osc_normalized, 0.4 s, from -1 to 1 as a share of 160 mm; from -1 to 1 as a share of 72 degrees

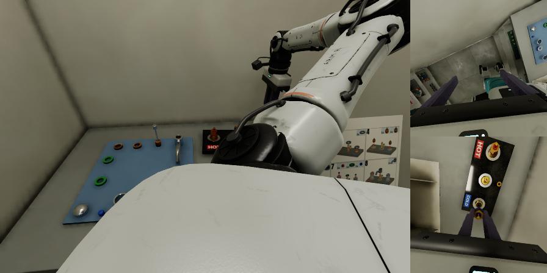R -44 -749 1034, 0 0 -100, 28 -96 0, 25. L 316 198 1378, 0 0 -100, 0 -100 0, 128. Base. Head -79 37. Camera 86 -86 1390, 15 -79 -60, -98 -18 0

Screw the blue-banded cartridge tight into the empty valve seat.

[0.007, -0.007, -0.172, 0.000, 0.000, 0.000, 0.74, 0.000, 0.000, 0.000, 0.000, 0.000, 0.000, -1.00, -0.002, -0.001, 0.000, 0.000, 0.000]
